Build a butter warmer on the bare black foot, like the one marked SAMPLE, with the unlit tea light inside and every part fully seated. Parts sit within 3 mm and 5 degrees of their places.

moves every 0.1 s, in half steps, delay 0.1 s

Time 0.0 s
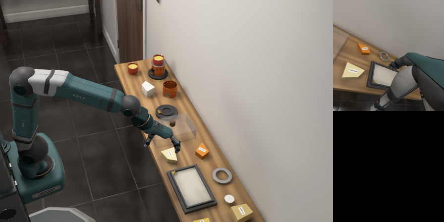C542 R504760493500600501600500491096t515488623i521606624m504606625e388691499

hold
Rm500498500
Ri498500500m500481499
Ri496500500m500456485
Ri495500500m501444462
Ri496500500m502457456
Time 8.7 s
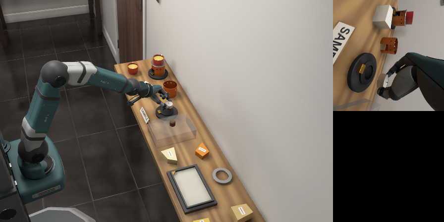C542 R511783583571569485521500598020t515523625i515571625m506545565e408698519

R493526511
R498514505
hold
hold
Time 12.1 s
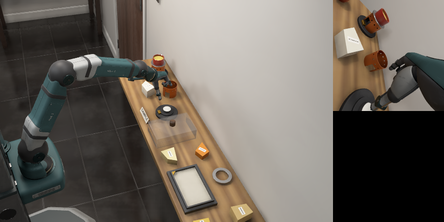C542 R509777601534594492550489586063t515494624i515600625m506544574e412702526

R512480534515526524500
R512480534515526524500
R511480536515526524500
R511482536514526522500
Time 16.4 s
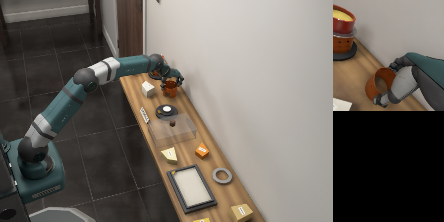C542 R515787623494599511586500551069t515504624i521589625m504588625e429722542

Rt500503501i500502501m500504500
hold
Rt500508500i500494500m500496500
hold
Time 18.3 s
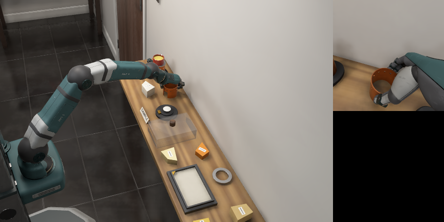C542 R515787622494588547599499513069t515506624i521589625m504589626e425715537

R498504494532522501500
R496504495532520499500
R496504495532518499500
R499502496525514499500
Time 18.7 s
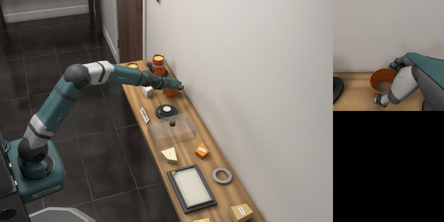C542 R515787622504573568600499495069t516505624i521589625m504589625e422712535

R499502498517508500500
R499502498511504500500
R499502498506502500500
R500500500
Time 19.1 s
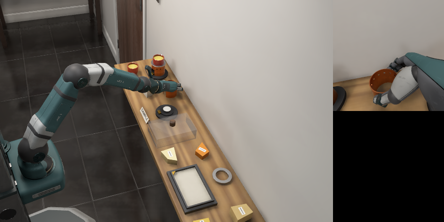C542 R515788622508565575599500489069t516505624i521589625m504589625e422712535

hold
hold
R499500498508502499500t500509500i499495500
R497502499515506499500t500511500i499494500m500497499
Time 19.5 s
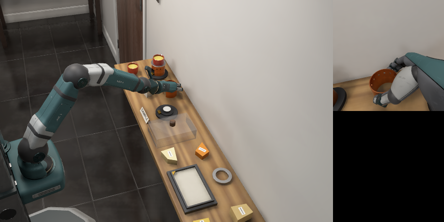C542 R515787622509564576599500488069t516505624i521589625m504589625e422712535

R497502499518506498500
R499502498516506498500t501509500
R499502498510504498500t501503500i500498500m500499500
Rt501499500i500501500m500501501
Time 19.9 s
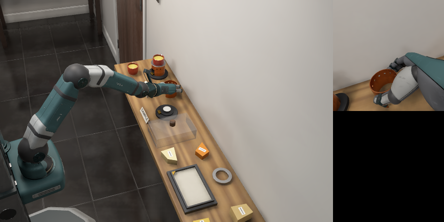C542 R515788621514554583599500484069t515505624i521589625m504589625e422712535

R500500500502500499500t500496500i500504500m500503501
Rt500495500i500505500m500505501
hold
Rt500497500
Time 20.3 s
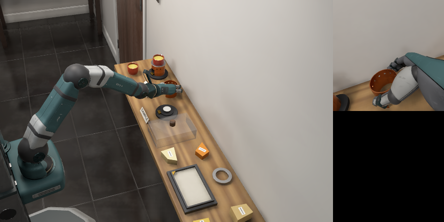C542 R515788621514553583599500484077t515501624i521593625m504593626e423712535

hold
Rm500500499
R501500502496498501500
R501500504492498501500
R501498504492496501500
R501498502492498501500
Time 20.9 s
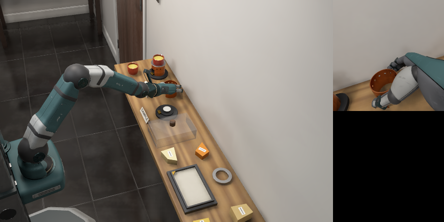C542 R515788622513556582599500485080t515499624i521595625m504594625e423712535

R500498500494498502500
hold
hold
Rt500505500i500494500m500495500
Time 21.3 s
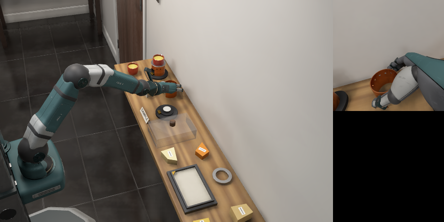C542 R515788622511559580599500486080t515499624i521595625m504594625e422712535

hold
Rt500505500i500494500m500495500
Rt500505500i500494500m500495500
Rt500501500i500498500m501500500
Rt500505500i500497500m500499500
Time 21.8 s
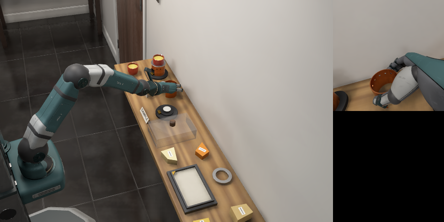C542 R515788622511559580599500486070t515503624i521588625m504589625e422712535

Rt500510500i500495500m500498500
Rt500512500i500493500m500497500
hold
Rt501512500i500491500m500495500
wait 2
R500482494
R498464482500502500500
R494458455500506500500
